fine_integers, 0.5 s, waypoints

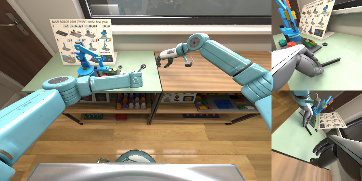R 656 -172 897, 27 -3 -96, 36 93 7, 20, tips 15 29 124, 23 64 125, 7 64 125. L 619 49 814, 52 -23 -82, -41 -91 0, 5, tips 16 -30 124, 16 -58 126, 6 -44 74. Base. Camera 175 0 1273, 59 0 -80, 1 -100 0
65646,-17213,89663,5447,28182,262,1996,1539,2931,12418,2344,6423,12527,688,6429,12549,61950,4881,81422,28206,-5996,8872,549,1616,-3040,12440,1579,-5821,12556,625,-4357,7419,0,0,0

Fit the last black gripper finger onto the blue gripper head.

64444,-16892,90117,5631,28388,306,2007,1551,2983,12424,2340,6415,12527,686,6437,12546,61819,5009,85202,28326,-6698,8760,33,1631,-3531,12341,1680,-5387,12448,629,-4365,6904,12,10,0
